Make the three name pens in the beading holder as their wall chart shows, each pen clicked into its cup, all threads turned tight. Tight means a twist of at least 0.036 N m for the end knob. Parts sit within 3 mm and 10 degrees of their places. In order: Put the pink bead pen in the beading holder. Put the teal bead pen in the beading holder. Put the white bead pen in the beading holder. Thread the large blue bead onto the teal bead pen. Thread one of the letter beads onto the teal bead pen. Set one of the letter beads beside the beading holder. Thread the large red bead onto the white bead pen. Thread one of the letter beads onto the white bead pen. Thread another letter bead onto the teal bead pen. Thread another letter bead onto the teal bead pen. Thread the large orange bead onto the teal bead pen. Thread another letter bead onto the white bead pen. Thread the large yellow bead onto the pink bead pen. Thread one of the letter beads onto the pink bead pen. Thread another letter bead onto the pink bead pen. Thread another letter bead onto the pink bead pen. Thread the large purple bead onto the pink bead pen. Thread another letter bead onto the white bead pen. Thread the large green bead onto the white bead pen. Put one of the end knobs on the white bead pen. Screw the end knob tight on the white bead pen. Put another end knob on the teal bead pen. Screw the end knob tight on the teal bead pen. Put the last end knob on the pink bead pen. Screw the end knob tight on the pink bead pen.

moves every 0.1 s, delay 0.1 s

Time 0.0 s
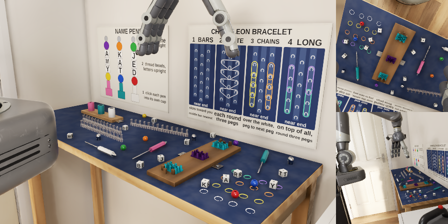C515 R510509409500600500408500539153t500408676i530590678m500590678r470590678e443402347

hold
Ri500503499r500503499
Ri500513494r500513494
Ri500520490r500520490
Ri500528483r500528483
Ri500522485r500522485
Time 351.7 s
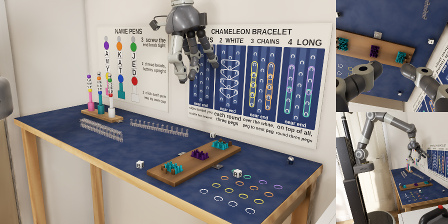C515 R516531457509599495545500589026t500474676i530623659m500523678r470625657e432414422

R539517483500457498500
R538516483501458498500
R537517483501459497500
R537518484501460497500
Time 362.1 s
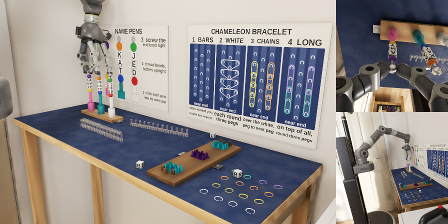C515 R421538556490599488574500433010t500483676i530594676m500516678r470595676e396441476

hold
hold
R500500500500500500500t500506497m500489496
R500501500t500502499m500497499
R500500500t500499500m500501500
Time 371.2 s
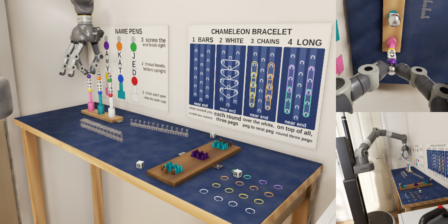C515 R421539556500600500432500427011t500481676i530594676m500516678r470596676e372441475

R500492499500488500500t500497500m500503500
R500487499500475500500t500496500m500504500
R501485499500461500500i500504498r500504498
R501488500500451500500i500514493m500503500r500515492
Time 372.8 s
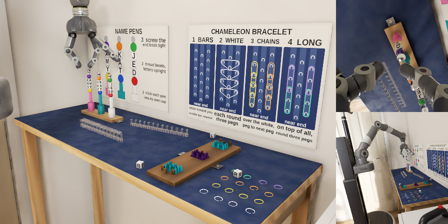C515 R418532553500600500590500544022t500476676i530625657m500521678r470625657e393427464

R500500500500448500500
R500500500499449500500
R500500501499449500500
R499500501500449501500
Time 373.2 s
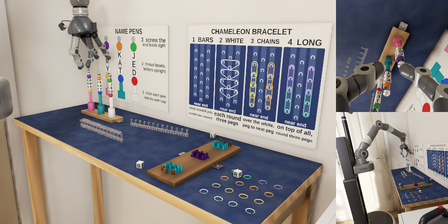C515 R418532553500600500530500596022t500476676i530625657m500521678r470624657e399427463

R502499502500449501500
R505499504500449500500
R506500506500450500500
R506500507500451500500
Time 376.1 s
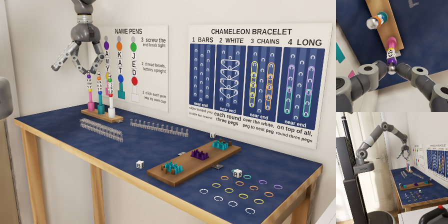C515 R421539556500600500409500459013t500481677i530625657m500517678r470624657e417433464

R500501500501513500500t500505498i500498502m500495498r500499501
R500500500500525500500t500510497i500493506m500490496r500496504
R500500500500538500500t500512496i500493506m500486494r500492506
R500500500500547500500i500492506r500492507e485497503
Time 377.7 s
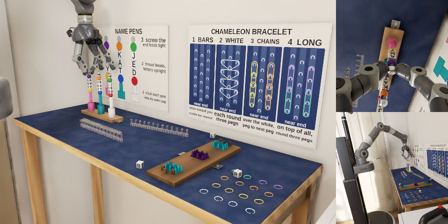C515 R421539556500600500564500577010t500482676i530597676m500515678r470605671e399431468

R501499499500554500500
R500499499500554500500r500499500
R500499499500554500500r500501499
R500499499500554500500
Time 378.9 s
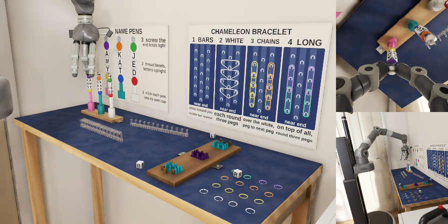C515 R421539556500600500494500400010t500482676i530595677m500515678r470599675e377438473

R500499500500547500500
R499499500500537500500
R499499500500523500500
R500499499500509500500
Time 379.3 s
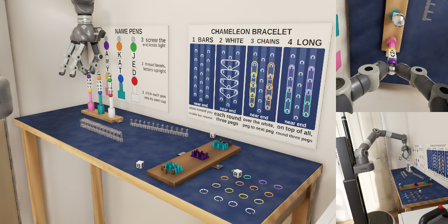C515 R421539556500600500435500424010t500482676i530595677m500515678r470599675e370443475

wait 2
Rt500509497r500499500
R500500500t500504499m500493498
Rt500499500m500501500r500501500
Rt500498500m500502500r500501500
R500498500500498500500t500497500m500503500
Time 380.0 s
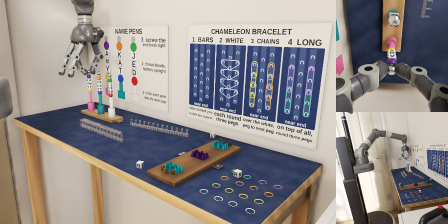C515 R421539556500600500432500427011t500481676i530595677m500516678r470599675e369443476

R500492500500488500500t500497500m500504500
R500487499500475500500t500497500
R500486499500461500500i500510495r500508495
R501489500500452500500i500517491m500502500r500513492
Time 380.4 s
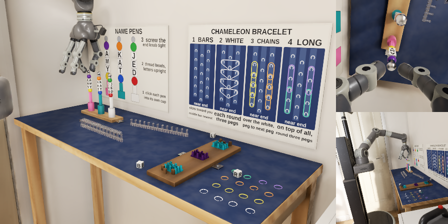C515 R421536556500600500447500415019t500478676i530595677m500520678r470600675e371441474

R501494500500448500500i500523486r500515491
R501498499500447500500i500519487r500514490
R500499500500447500500r500511491
R500499500500448500500i500507494r500509492
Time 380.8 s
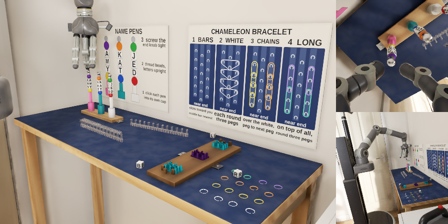C515 R421533556500600500523500403022t500477676i530617664m500521678r470615665e379435471

R498499498500448500500r500506495
R495500494500448500500i500503497r500504497
R494500493500448500500
R494499494500448501500
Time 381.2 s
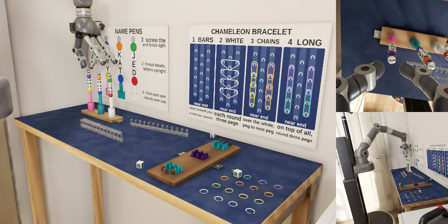C515 R420533555500600500587500450022t500477676i530624658m500522678r470624657e385431468

R496500496500447501500i500503497
R497500497500447500500i500504496
R498500499500448500500
R499499500500448500500
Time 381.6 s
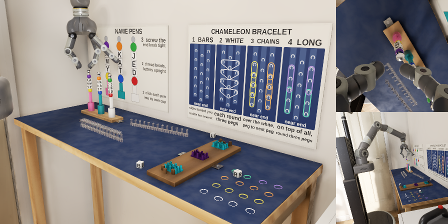C515 R418533553500600500596500529022t500477676i530622660m500522678r470625657e391427465

R500499500500448500500i500503497
R500500499500448500500
R500500499499448500500
R500500501499448500500
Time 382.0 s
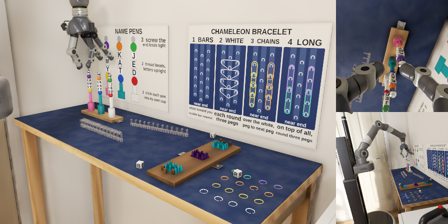C515 R418532553500600500545500589022t500477676i530621660m500522678r470625657e397426463

R503500504500449500500i500503497
R506500506500449500500
R507500507500450500500
R507500507500450500500i500503497
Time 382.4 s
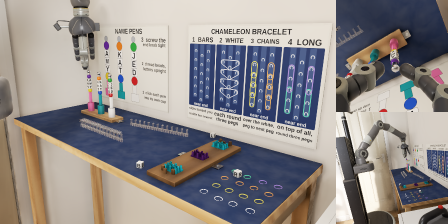C515 R419532554501600500467500594022t500477676i530620661m500522678r470625657e404428463

R504499504500449500500
R502500501500449500500i500503497
R500500500500449500500i500503497
R500500499500450500500i500503497
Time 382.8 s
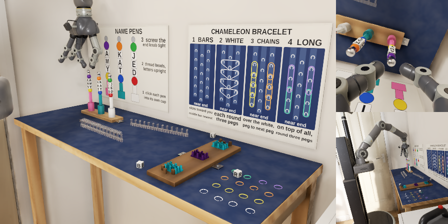C515 R421532556500600500410500543022t500477676i530619662m500522678r470625657e410430464

R500504500500456500500i500507494
R500509500500466500500
R500513500500479500500i500508493
R500514499i500503497e500504503
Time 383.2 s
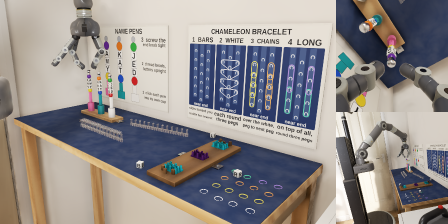C515 R421534556500600500403500477022t500477676i530622660m500522678r470625657e415431463

R500509499e498502503
hold
hold
hold
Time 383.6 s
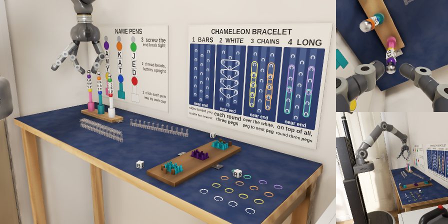C515 R421538556500600500404500471022t500477676i530624657m500522678r470625657e415432464

R501501500t500502500m500498500
R501502501500500501500t500506500m500495500
R501502500m500495500
R500501500t500506500m500495500
Rt500503500m500495500
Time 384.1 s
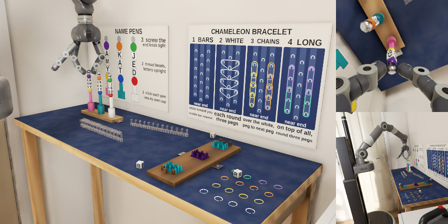C515 R421539556499600500404500471014t500481676i530625657m500518678r470625657e415432465

R499500500500502500500t500502499m500497499
R500500500500512500500t500506497i500496503m500492496r500498502
R500500500500525500500t500510496i500493506m500487494r500494505
R500500500500539500500t500510496i500493506m500486494r500491508
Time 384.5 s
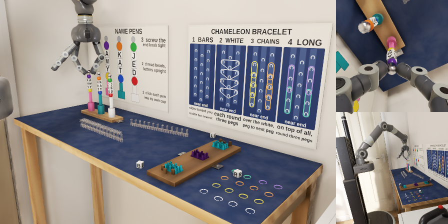C515 R421539556499600500402500479011t500482676i530624658m500516678r470624657e415432465

R500499500500548500500t500510496i500492506r500492507
R500499500500550500500i500492506r500492506
R500499501500551500500i500492506r500492506
R500499501500551500500i500492505
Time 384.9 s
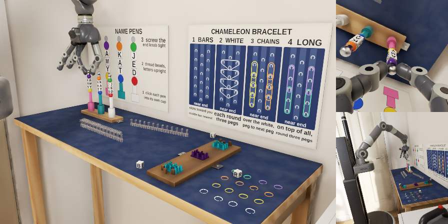C515 R421539556500600500411500545010t500483676i530614665m500516678r470614666e410431465

R500499500500551500500i500492505r500498501
R500499500500551500500i500492505
R500499500500551500500i500492505
R500499500500552500500i500493504r500497502
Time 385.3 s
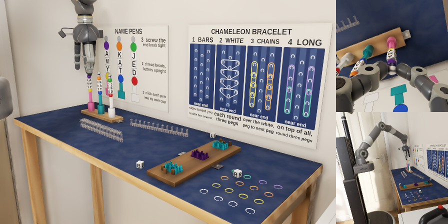C515 R421539556500600500470500595010t500483676i530605671m500516678r470608670e404431467

R500499500500553500500r500495503
R501499500500554500500
R501499500500554500500
R501499500500553500500e482502504
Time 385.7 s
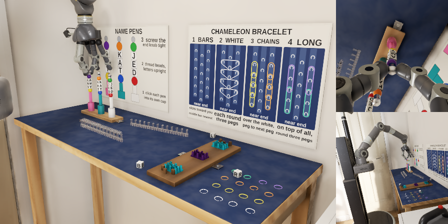C515 R421539556500600500549500587010t500483676i530599675m500516678r470604673e398431468

R501499500500553500500i500498500r500498501
R500499500500554500500
R501499499500554500500i500498501
R501499499500554500500
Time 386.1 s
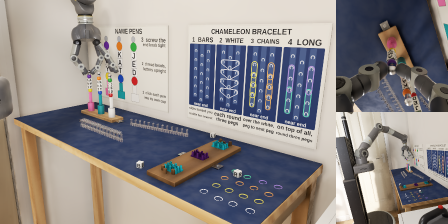C515 R421539556500600500598500522010t500483676i530596675m500516678r470602674e391433470

R500499499500554499500i500498501r500498501
R500499499500553499500
R500499499500553500500
R500499499500554500500
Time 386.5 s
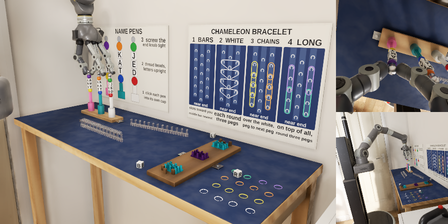C515 R421539556500600500582500442010t500483676i530595676m500516678r470600674e384435471

R500499500500554500500
R500499499500553500500
R500499499500553500500
R500499499500554500500
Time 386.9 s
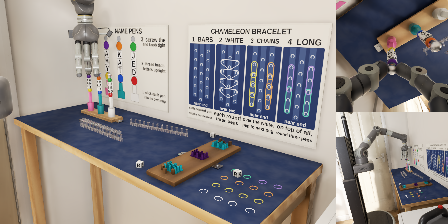C515 R421539556500600500512500401010t500483676i530594676m500516678r470600675e377438474

R500499500500554500500
R500499500499547500500
R500499499499536500500e484515506
R499499499500523499500
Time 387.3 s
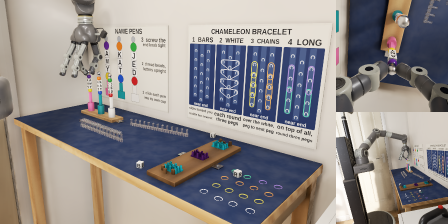C515 R421539556499600500437499422010t500483676i530594676m500516678r470600675e369444476

hold
R500499499500501500500
hold
Rm500487495r500499500
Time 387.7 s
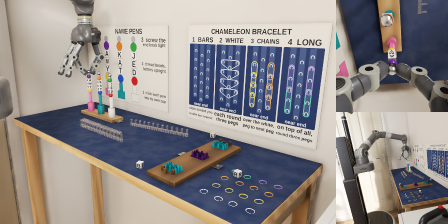C515 R421539556500600500423500437010t500483676i530594676m500516678r470600675e366447477

Rt500504499m500494498e497503501
R500500500t500499500m500501500r500501500
Rt500498500m500502500r500501500e495506502
R500499499t500497500m500503500
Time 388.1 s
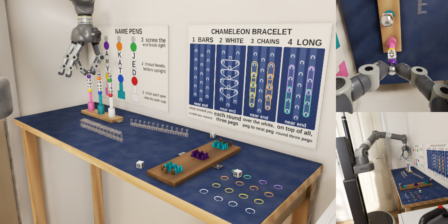C515 R421539556500600500423500436011t500482676i530594676m500516678r470599675e365448478

R500495499500492500500t500497500m500503500e499500500
R500488500500479500500t500497500m500503500
R500486500500465500500i500504498r500503498
R501487499500453500500t500498500i500516491r500513492
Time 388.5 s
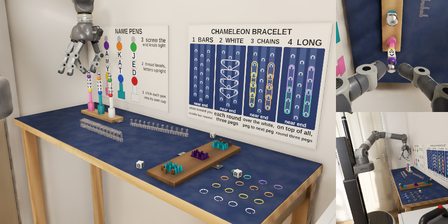C515 R421537556500600500433500425018t500478676i530594676m500520678r470600675e365447477

R501491499500446500500i500517491m500501500r500514491
R501496500500444500500i500516490r500514490
R501499500500445500500i500514490r500511491
R500500500500445500500i500513490r500511491
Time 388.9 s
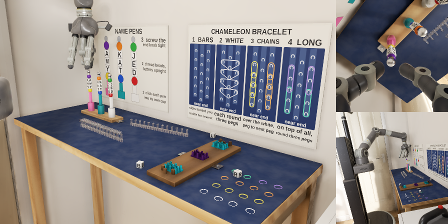C515 R421533556500600500506500400021t500477676i530611668m500521678r470613666e372439473

R498499498500445500500
R496499496500445501500i500505496
R494500494500445501500i500502498
R494500493500445500500r500501499
